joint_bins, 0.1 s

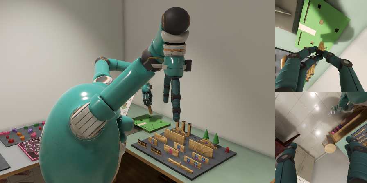R joints 143 16 84 86 49 115 3, 306 -437 525, 0 0 -100, 0 100 0, 126, tips 0 -75 146, 12 74 147, -12 74 147. L joints 112 124 -122 86 -68 65 39, 299 671 157, 20 -4 -98, 46 89 6, 2, tips 0 10 145, 12 -16 147, -12 -2 144. Torso joints 473. Base. Camera 201 -1184 789, 1 96 -28, 100 -1 0

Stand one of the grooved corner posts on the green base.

128 128 128 128 128 128 128 255 128 128 128 128 128 128 128 128 128 126 132 124 126 131 123 118 0 128 128 128 128 128 128 128 128 128 128 128 128 128
